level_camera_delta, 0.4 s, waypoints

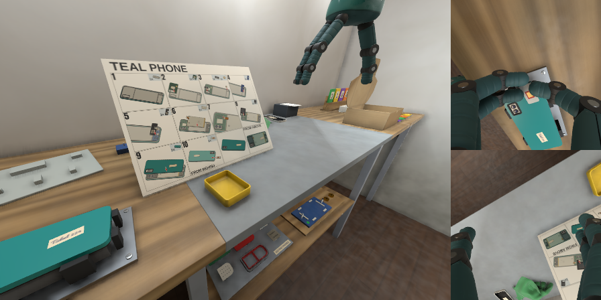R 227 -5 344, 0 100 0, -99 0 -13, 126, tips 0 -75 146, 12 74 147, -12 74 147. L -350 157 63, -1 100 1, -16 -1 99, 2, tips 0 12 129, 12 -5 130, -12 -10 131. Base. Camera 226, 0 43 90, 100 0 0

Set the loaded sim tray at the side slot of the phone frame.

R500500500 L507530496500501499498t500498498i500500500m500504498 B500500500
